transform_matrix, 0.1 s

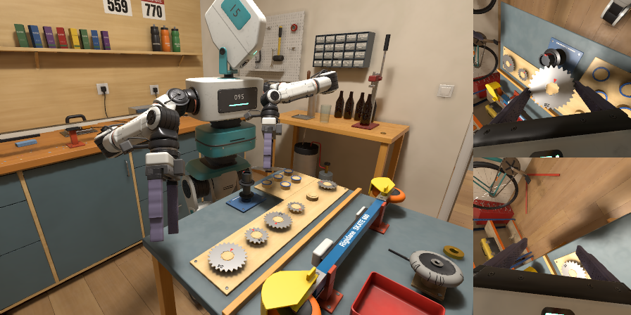R 565 -490 132, 48 -24 -85, -71 46 -53, 128. L 419 -64 129, 37 -33 -87, -61 62 -50, 116. Base. Camera 1025 -619 481, -77 53 -36, 57 82 0
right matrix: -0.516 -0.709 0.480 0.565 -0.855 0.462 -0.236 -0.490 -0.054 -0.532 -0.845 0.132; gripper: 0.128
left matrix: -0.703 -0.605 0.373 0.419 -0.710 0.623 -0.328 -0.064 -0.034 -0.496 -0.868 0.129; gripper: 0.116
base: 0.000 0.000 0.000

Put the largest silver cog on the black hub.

right matrix: -0.516 -0.709 0.480 0.565 -0.855 0.462 -0.236 -0.489 -0.055 -0.532 -0.845 0.132
left matrix: -0.773 -0.536 0.338 0.392 -0.633 0.678 -0.373 -0.104 -0.030 -0.502 -0.864 0.139; gripper: 0.106
